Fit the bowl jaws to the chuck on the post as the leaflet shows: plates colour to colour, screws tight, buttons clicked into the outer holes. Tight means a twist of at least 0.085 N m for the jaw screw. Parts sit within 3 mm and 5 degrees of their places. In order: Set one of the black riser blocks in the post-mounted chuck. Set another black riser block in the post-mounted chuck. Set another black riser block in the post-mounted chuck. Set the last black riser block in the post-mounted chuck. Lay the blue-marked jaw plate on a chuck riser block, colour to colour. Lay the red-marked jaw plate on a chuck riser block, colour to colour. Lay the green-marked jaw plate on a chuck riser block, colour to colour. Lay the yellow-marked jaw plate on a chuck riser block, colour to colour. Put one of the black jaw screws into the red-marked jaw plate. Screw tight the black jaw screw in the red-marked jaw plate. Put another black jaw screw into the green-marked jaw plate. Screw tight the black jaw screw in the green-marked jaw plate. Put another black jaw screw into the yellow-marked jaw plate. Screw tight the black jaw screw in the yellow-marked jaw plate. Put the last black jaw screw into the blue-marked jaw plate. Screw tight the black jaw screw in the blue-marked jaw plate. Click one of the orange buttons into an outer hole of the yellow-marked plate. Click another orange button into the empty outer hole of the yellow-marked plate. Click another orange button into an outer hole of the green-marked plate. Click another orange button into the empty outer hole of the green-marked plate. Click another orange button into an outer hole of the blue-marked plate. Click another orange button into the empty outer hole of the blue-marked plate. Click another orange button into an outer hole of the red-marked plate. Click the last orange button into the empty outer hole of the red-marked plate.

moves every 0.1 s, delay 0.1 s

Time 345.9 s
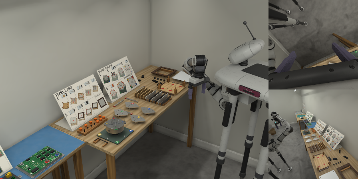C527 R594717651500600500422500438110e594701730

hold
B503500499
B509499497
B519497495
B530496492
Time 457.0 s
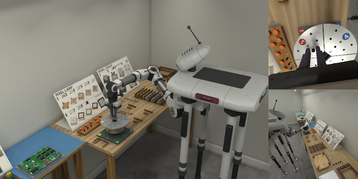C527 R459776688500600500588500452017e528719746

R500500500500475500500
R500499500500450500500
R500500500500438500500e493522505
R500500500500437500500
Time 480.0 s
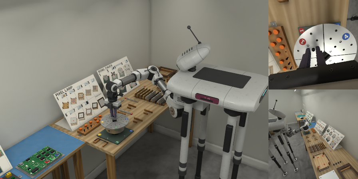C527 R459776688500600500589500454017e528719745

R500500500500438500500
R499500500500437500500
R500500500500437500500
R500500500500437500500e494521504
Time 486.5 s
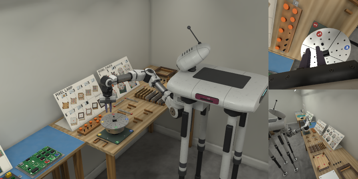C527 R448766689500600500597500525017e519723741

R475501503500448500500e478519491
R474500502500447500500e479516489
R474501502500447501500
R474501503500448501503
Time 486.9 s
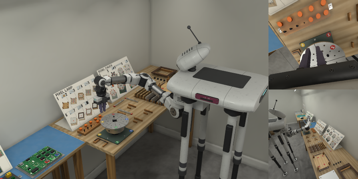C527 R437766690500600499554500584017e510730737

R475501503500448500500e485502485
R474501503500447500500
R474502503500447501500
R475504503500449500500e487496483
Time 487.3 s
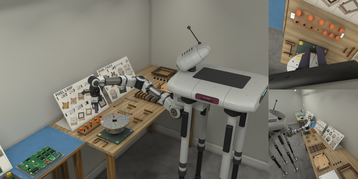C527 R426766691500600500483500599020e503731730

R478508503500454500500
R481510502500460501500
R485516501500468501500
R488520501500475500500
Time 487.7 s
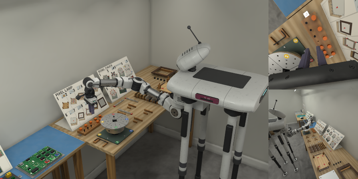C527 R418771692500600500432500573020e499732725

R492526501500484500500
R496530500500492500500
R499528501500497500500
R500521500
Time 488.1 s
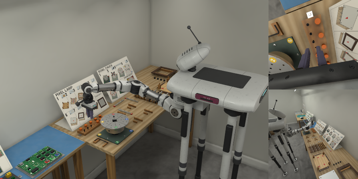C527 R416782692500600500421500562020e498738725

R500511500
hold
hold
R500508500
R500517500
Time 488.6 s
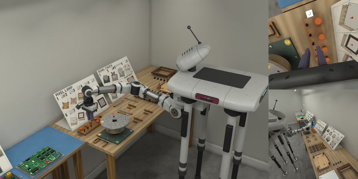C527 R416785692500600500421500562020e498740726

R500523500
R500523500
R500519500
R500514500
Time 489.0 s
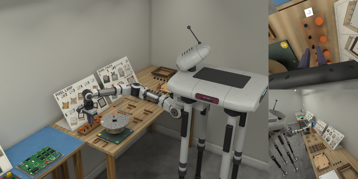C527 R416794692500600500421500562020e498744727

R500507500
R500503500
hold
R500500500500500500480
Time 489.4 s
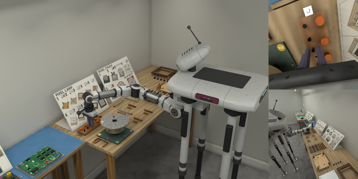C527 R416796692500600500421500562020e498745727

hold
hold
hold
hold
hold
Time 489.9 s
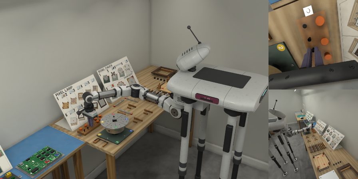C527 R416796692500600500421500562009e498745727

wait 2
R500490500
R500478500
R500464499500499500500
R501456499500497500500
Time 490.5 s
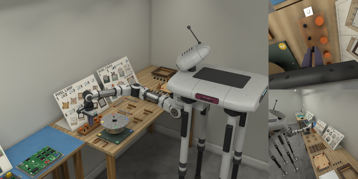C527 R416791692500600500421500562009e498741726

R505450497500490500500
R510448494500482500500
R515454492500473500500
R519463489499466500500
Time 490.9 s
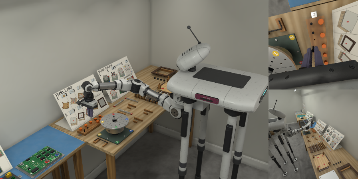C527 R418770690500600500411500546009e499731725

R523473487499458499500
R526478485499451499500e512486508
R528484484500447500500e513488510
R529489483500446500500e512495511
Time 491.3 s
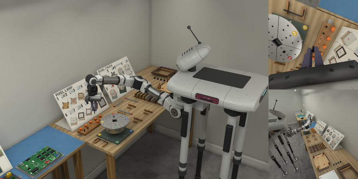C527 R428759685500600500401500485009e504726728

R529495483499446500500e509500511
R529498483499446499500e511495510
R530499483500446499500e510497509
R530499483500446500500e506504508
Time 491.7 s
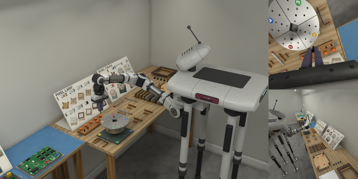C527 R441757678499600500440499420009e508725733

R529500483499445500500e508499507
R529500483499446500500e508497506
R528499484500449500500
R526500485500453500500
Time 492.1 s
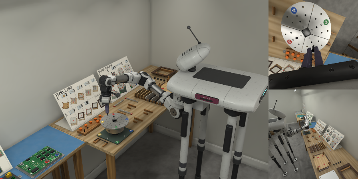C527 R452757672499600499503499400009e511724735

R521503488500461500500
R516507490500469500500e501504503
R511512493500478500500e505496503
R508516495500486500500e504499503
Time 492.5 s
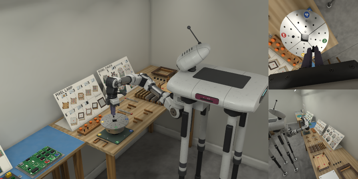C527 R461759666499600499561500421009e512727737

R504518498500493499500e501505503
R501516499
R500510500
R500504500500500501500
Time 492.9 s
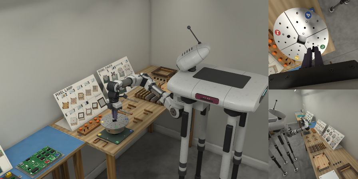C527 R463766665500600499568500427009e512729738

hold
hold
R500504500
R500509500
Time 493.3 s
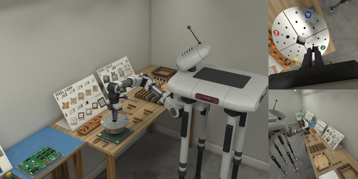C527 R463766665499600499568500427009e512730738

R500511500
R500509500
R500507501
R499506500
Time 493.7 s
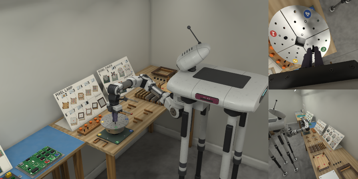C527 R463770665499600499568500427009e512732739

R499504500
R500502500
hold
hold
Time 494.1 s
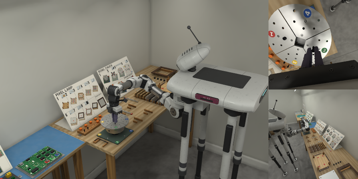C527 R463772666499600499568500427009e512732739

R500504499
R500508499
R500510499
R500509500500504500500
